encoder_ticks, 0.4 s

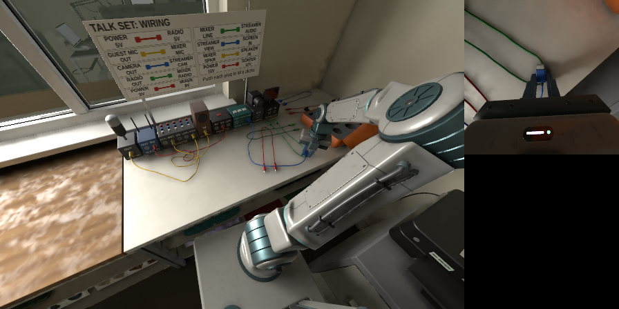R joints 97 26 56 115 -28 49 14, 337 -349 13, 5 -5 -100, -65 -76 0, 19. Torso joints 319. Base. Camera -3 126 547, 62 -21 -75, -32 -95 0
3156,2344,2686,3360,1724,2604,2209,19,319,0,0,2048

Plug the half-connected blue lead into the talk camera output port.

3168,2299,2722,3299,1787,2678,2174,10,319,0,0,2048
